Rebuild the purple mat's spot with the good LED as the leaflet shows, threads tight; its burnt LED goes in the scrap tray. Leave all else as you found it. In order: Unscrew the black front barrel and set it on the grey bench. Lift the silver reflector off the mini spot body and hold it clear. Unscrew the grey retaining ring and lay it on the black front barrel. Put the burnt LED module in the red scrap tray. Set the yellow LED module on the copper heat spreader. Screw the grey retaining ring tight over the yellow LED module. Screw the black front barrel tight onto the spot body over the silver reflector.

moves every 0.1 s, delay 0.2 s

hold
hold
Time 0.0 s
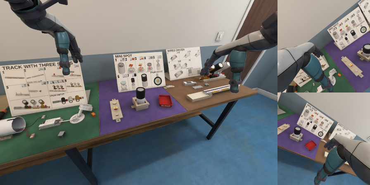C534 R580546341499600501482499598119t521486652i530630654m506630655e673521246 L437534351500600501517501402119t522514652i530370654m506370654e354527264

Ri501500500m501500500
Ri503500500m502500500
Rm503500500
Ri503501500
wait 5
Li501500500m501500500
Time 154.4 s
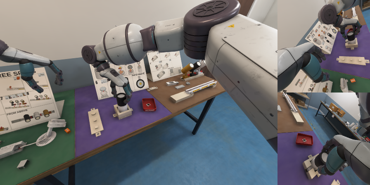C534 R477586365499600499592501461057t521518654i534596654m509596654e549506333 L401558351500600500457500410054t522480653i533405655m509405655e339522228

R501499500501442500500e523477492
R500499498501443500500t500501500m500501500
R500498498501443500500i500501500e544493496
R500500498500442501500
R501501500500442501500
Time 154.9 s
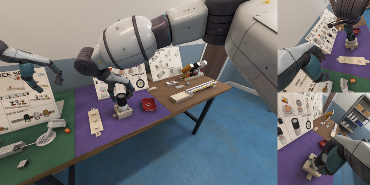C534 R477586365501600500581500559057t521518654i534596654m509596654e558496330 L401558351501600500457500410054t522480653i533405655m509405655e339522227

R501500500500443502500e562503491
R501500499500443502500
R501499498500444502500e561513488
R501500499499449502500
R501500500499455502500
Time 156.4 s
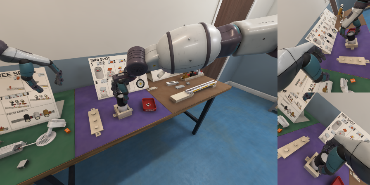C534 R477586365500600500435500576053t521521653i534594654m509594654e605504322 L401558351500600500457500410054t522480653i533405655m509405655e339522227

R500500500500505500500t501507499i499497500m500498500
R500500499500513500500t501516498i499495499m500495499
R500500499500524500500t502520497i499491499m500491498
R499500499500537499500e475501511
R499500500501546499500t501518497i499489499m500490498
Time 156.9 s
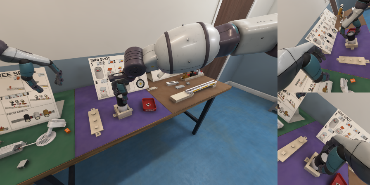C534 R477586365499600500446500584050t521523653i533593654m509593654e604504323 L401558351500600500457500410054t522480653i533405655m509405655e339522227

R498500500501553499500i499489498
R498499500501556498500
R498500500500557498500e435491511
R498499500500557498500e435487506
R499499500500556498500
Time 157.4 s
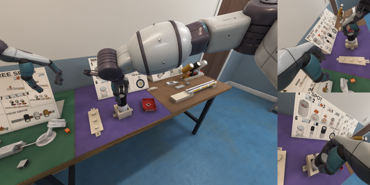C534 R477586365498600500540501592049t521523653i533592654m509592654e578502330 L401558351500600500457500410054t522480653i533405655m509405655e339522227

R498499500500555497500e450512508
R499499501500555498500
R499499501500556498500
R499499500499557498500
R498499500499557499500e481517504
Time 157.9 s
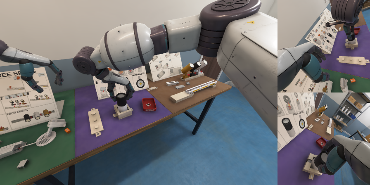C534 R477586365499600501597501525049t520523653i534592654m509592654e559504333 L401558351500600500457500410054t522480653i533405655m509405655e339522227

R499499501499557499500
R500499501500557499500e498512503
R500500500499557500500
R500499500499557501500
R501499501499557501500e531507502
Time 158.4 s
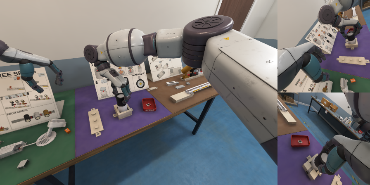C534 R477587365501600501572500430049t521523653i534592654m509592654e551513335 L401558351500600500457500410054t522480653i533405655m509405655e339522227

R501499501500557501500
R500499500500558501500t503519497
R500499500500558501500e555494493
R501499500499558502500
R501499500500557502500
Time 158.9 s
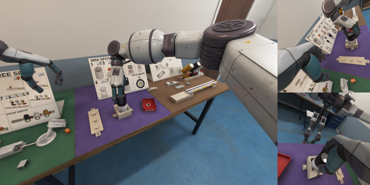C534 R477587365502600501478501403049t521523653i534592654m509592654e567516336 L401558351501600500457500410054t522480653i533405655m509405655e339522227

R501499500500557502500e556478480
R501500499501558502500
R501500499501554502500
R501500499501548502500e517450473
R501500499501541502500
